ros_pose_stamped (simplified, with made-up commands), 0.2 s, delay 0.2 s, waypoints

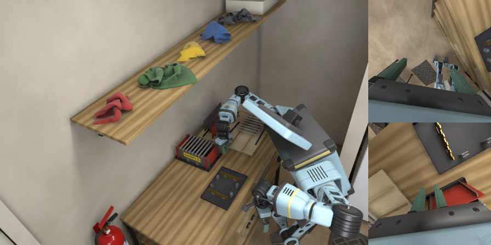R 399 -292 950, -3 6 -100, 85 53 1, 23. L 365 318 1085, 0 0 -100, 0 -100 0, 110. Base. Camera 643 1025 2275, 0 -79 -62, -98 11 -14
right_pose: {position: {x: 0.3994, y: -0.2916, z: 0.9503}, orientation: {x: -0.485, y: -0.874, z: -0.020, w: 0.029}}
right_gripper: {position: 0.0226}
left_pose: {position: {x: 0.3649, y: 0.3178, z: 1.0846}, orientation: {x: 1.000, y: 0.000, z: 0.000, w: 0.000}}
left_gripper: {position: 0.1100}
base: {forward: 0.0000, left: 0.0000, turn_left: 0.000}

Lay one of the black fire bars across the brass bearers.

right_pose: {position: {x: 0.3699, y: -0.3813, z: 0.9686}, orientation: {x: -0.604, y: -0.795, z: -0.040, w: 0.053}}
left_pose: {position: {x: 0.3649, y: 0.3176, z: 1.0845}, orientation: {x: 1.000, y: 0.000, z: 0.000, w: 0.000}}
